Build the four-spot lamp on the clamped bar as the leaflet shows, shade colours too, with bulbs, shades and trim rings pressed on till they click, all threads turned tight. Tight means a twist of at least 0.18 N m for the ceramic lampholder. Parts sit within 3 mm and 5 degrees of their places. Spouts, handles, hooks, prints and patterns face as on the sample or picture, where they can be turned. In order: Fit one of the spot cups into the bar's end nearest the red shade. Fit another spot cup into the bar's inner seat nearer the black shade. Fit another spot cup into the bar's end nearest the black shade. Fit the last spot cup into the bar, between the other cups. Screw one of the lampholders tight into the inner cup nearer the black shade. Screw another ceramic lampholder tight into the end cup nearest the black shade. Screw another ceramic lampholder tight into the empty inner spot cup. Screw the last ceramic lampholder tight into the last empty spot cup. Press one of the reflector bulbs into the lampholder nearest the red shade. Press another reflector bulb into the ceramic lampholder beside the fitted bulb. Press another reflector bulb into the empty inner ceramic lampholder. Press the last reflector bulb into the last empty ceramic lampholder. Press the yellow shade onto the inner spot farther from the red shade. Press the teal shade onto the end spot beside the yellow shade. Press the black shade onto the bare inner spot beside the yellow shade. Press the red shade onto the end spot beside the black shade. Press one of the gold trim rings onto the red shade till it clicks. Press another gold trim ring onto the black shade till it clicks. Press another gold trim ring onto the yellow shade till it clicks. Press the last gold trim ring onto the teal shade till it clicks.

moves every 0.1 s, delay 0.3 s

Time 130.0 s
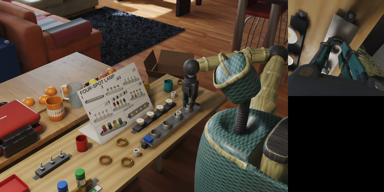C533 R563762642500600500582500443025e681698663

R500499499500516500500e499500500
R500499499500531500500
R500499499500533500500
R500499499500527500500
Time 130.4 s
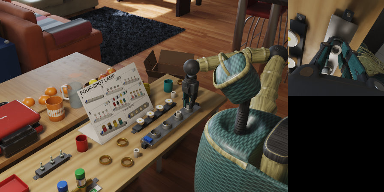C533 R563762642500600500576500436024e682698663

R500499499500517500500
R500499499500509500500
hold
hold
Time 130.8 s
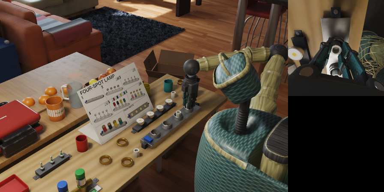C533 R563762642500600500551500414024e682697662

R500499499500504499517
hold
hold
hold
